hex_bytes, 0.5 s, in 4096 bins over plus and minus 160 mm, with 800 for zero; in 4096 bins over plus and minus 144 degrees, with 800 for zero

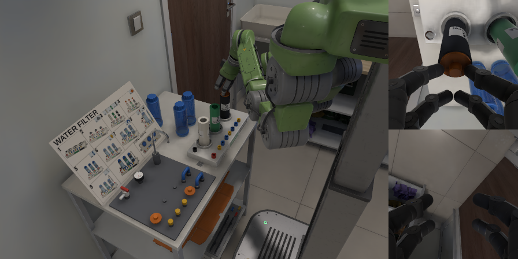R 300 887 1266, 0 94 34, -100 0 -2, 47, tips 19 -32 147, 18 32 146, -18 32 147, -18 -32 147. L 84 725 1087, -30 94 17, -50 0 -87, 23, tips 18 20 147, 18 -19 147, -18 -7 145, -18 9 145. Base. Camera 912, -4 66 75, 100 5 0

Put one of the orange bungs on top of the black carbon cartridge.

800800800800800800A07800800800800800800800800800800800800800800800800800800C3180882C8098007CC80A8007C480880083780A800800800
